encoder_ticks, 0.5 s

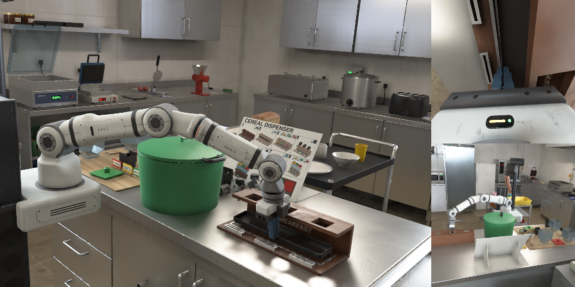R joints 64 69 43 8 64 23, 418 -672 43, 15 -1 -99, 99 0 15, 2. Torso joints 589. Base. Camera -625 -1393 641, 70 67 -25, 70 -72 5
2777,2834,2534,2140,2778,2310,2,589,0,0,2048

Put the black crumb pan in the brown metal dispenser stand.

2776,2845,2529,2135,2773,2314,0,589,0,0,2048
